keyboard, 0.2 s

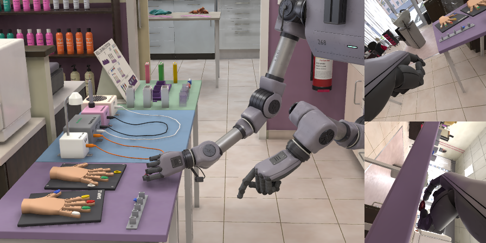R -143 714 1698, -90 29 32, -38 -16 -91, 11, tips 15 27 109, 22 61 109, 5 45 64, -12 43 57, -28 39 52. L 197 614 1292, -11 99 7, 98 9 19, 0, tips 27 -83 88, 26 -110 121, 5 -41 64, -11 -37 59, -27 -37 55. Base. Camera 739, -1 30 95, 100 2 0

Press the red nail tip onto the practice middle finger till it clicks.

R> f7 j1 x11
